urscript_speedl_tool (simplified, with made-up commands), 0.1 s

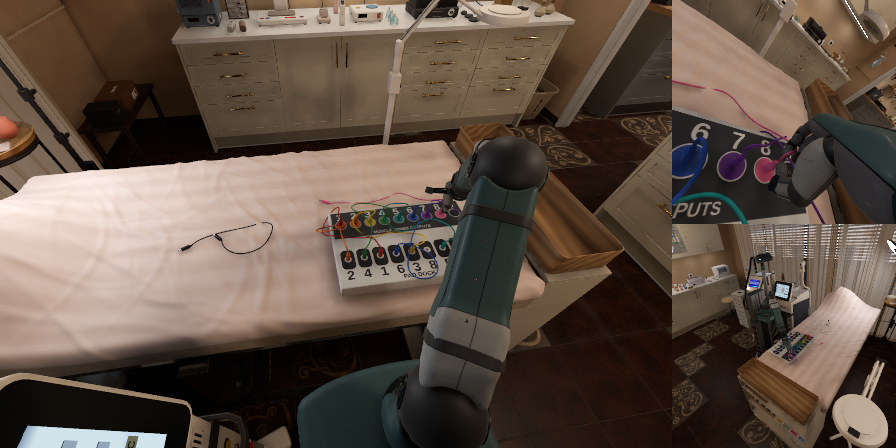R 367 714 696, 0 100 0, 36 0 93, 2, tips 18 34 107, 19 59 108, 6 44 74. Base. Head -12 49. Camera 798, 0 75 66, 100 0 0

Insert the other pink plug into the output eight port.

speedl(in_tool([0.000, 0.000, 0.000, 0.00, 0.00, 0.00]), a=5)
rq_move(255)
set_thumb([0.000, 0.000, 0.000])
set_index([0.000, -0.011, 0.001])
set_middle([0.000, 0.000, 0.000])
set_base([0.000, 0.000, 0.00])
set_head([0.00, 0.00])
